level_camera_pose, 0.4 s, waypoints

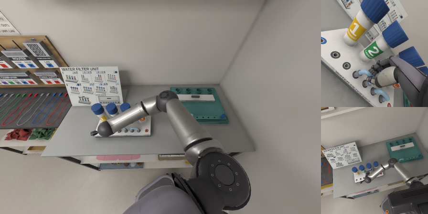R -252 604 316, -1 100 1, 0 -1 100, 7, tips 12 30 105, 20 49 105, 5 50 105, -8 36 47. Base. Head -31 52. Camera 693, 0 78 62, 100 0 0
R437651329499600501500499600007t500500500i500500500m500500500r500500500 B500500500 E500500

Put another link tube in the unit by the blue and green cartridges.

R437654329499600501499499600000t502512496i499495498m499496499r500499501 E499500
